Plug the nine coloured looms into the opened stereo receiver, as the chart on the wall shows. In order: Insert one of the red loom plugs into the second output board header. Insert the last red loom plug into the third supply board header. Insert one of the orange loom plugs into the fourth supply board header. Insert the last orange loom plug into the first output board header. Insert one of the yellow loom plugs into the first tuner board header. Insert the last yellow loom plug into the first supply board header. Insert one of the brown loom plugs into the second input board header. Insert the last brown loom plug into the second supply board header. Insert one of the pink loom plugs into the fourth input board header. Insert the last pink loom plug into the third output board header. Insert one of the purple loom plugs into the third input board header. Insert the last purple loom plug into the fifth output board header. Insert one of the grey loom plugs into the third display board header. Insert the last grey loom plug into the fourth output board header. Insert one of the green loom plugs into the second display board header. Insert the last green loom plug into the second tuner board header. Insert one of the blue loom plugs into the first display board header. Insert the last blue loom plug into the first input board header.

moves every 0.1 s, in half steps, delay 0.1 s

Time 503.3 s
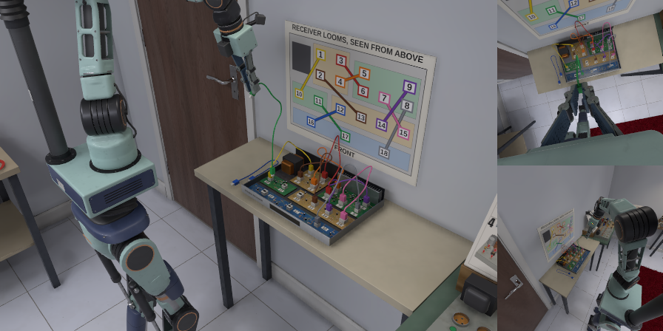C533 R492633561522596519567500426011e394556573

R503526507
R503526507
R503526507
R503526507
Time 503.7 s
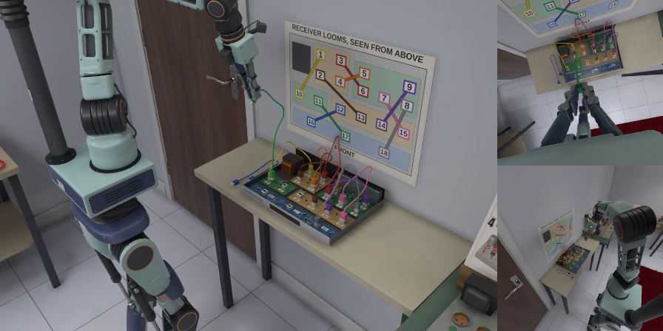C533 R492638562522596519567500426011e395556573

R503526507
R503530507e507496490
R503536507
R501558506
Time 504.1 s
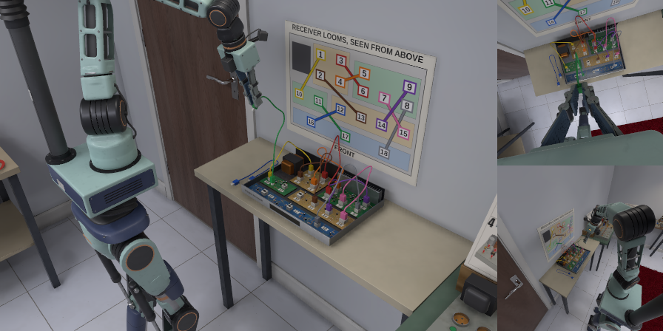C533 R493645564522596519567500426011e396556572

R502578504
R504594501500504497500
R506596499499508494500
R508580499498518489500
